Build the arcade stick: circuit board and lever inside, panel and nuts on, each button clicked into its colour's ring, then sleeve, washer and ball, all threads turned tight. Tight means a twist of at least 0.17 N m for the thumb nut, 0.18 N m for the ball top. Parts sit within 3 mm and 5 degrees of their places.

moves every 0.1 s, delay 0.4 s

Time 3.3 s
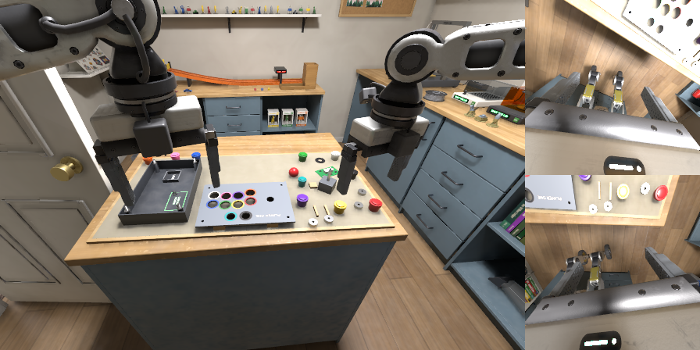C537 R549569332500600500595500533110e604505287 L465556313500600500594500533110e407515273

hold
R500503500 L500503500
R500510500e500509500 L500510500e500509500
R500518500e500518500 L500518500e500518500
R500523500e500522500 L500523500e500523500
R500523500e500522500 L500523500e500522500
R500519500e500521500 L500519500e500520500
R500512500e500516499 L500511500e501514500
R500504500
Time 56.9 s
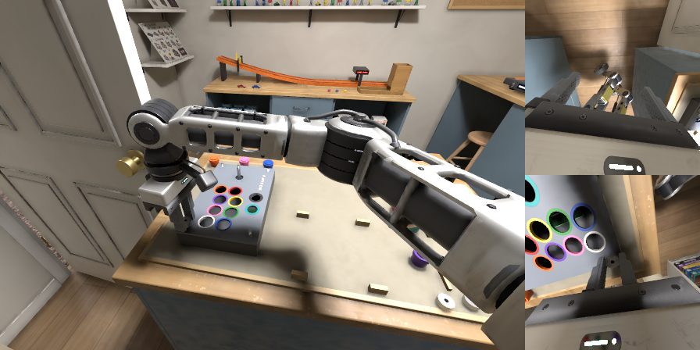C537 R458590327500600500462500408023e530542320 L395560247500600500543500590110e374536185

R500501500500560500500
R500501500500560500500e499503499
R500501500500560500500
R500501500500560500500
R500501500500560500500
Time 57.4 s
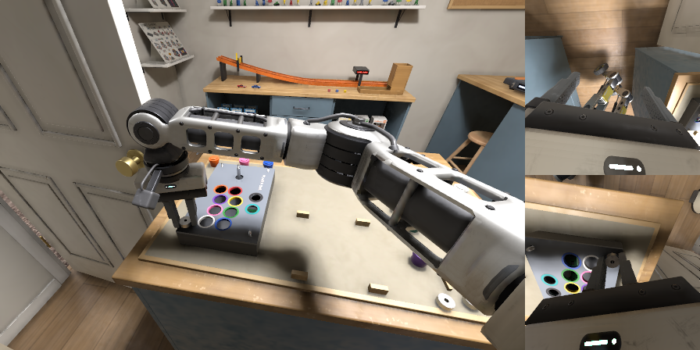C537 R458590327500600500400500494023e530544320 L395560247500600500543500590110e374535185

R500501500500560500500e500502500
R500501500500560500500
R500501500500560500500
R500501500500560500500
R500501500500560500500
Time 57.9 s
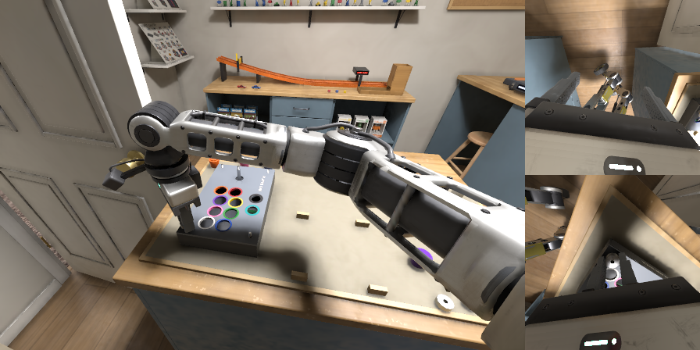C537 R458591327500600500451500587023e529548319 L395561247500600500543500590110e375536185

R500501500500560500500
R500501500501560500500e500503499
R500501500501560500500e501496501
R500501501500560500500
R500501501500561500500e499503499
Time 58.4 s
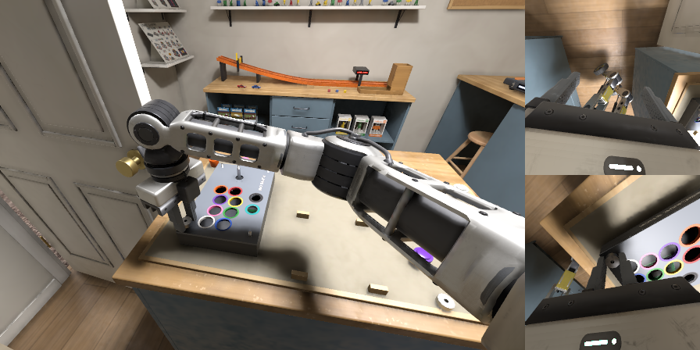C537 R458591327500600500557500582023e529550319 L395561247500600500543500590110e374536185

R500501501500561500500e500501500
R500501501500560500500e501496501
R500501501500560500500
R500501501501560500500
R500501501501556500500e500505499
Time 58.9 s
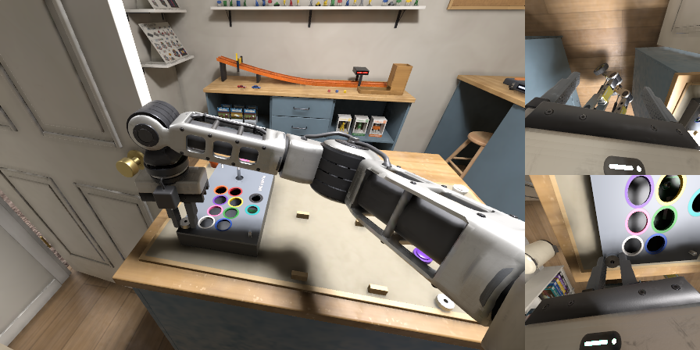C537 R458591327500600500599500484023e528551318 L395561247500600500543500590110e374536185

R500501500500535500500
R500501500500513500500
hold
hold
R500501500500500500510
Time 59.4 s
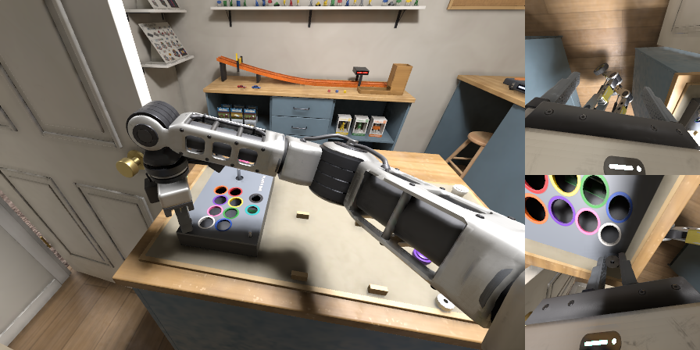C537 R458591327500600500530500405023e528551318 L395561247500600500543500590110e374536185

R500501500500500500509
hold
hold
R500499500501495500500
R500499501500475500500
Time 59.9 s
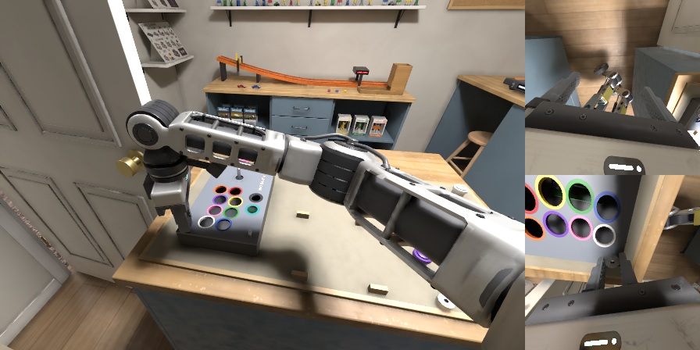C537 R458591327500600500519500402034e528551318 L395561247500600500543500590110e374536185

R500500501500453500500
R500500500500442500500
R500500499500440500500e503492502
R500500500500441500500
R500500500500441500500
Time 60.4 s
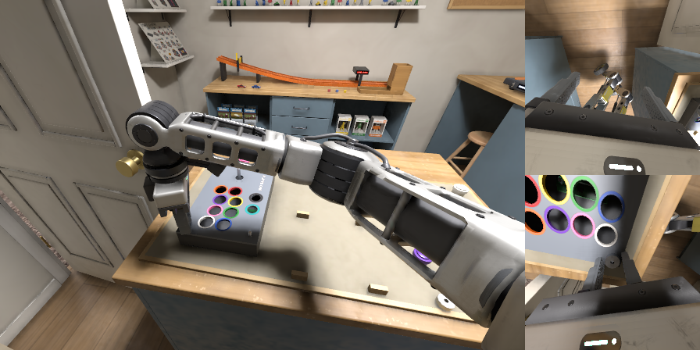C537 R458591327500600500534500406032e528551318 L395561247500600500543500590110e374536185

R500500500499440500500
R500500500500440500500
R500500500500440500500e501492502
R500500500500440499500
R500500500500441499500
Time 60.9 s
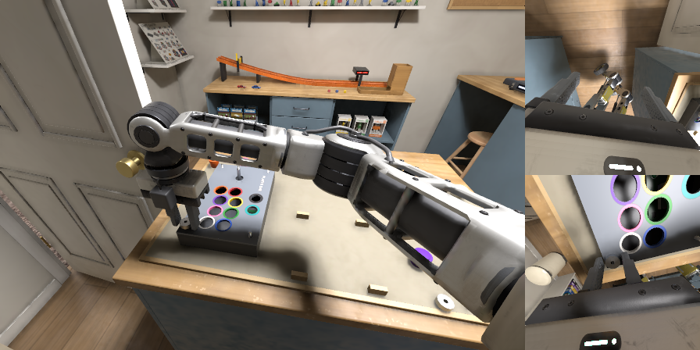C537 R458591327500600500599500487032e529548319 L395561247500600500543500590110e374536185

R500500500500441500500
R500500500500440500500
R500500500500440500500
R500500500500441500500e501493501
R500500500500441500500
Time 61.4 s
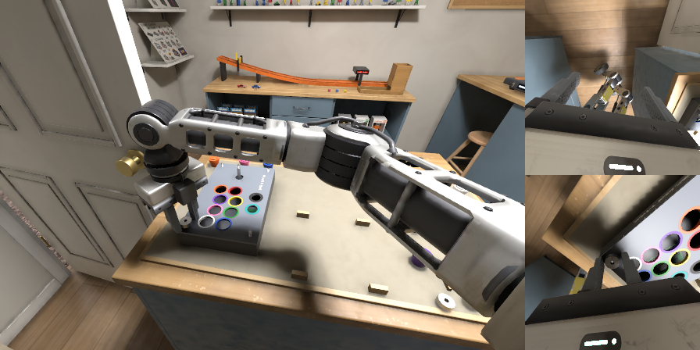C537 R458591327500600500555500584032e529545319 L395560247500600500543500590110e374535185

R500500500500440500500
R500500500500440500500
R500500500500441500500
R500500500500441500500
R500500500500440500500e500493501
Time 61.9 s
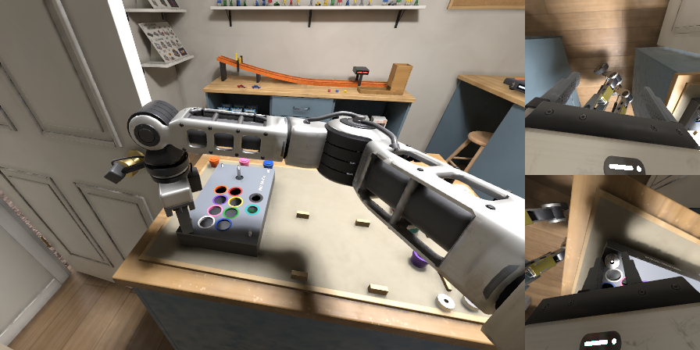C537 R458591327500600500449500586032e530543320 L395561247500600500543500590110e374536185

R500500500500440500500
R501500501500440500500
R500499500500440500500
R500500500500441500500
R500500500500445500484e500497500
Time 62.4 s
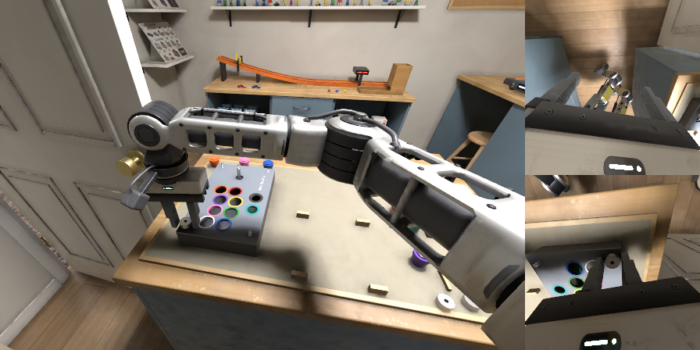C537 R458591327500600500400500492032e530541320 L395560247500600500543500590110e374535185

R500500500500465500500
R500500500500487500500
hold
R500501500500504500500
R500501500500525500493
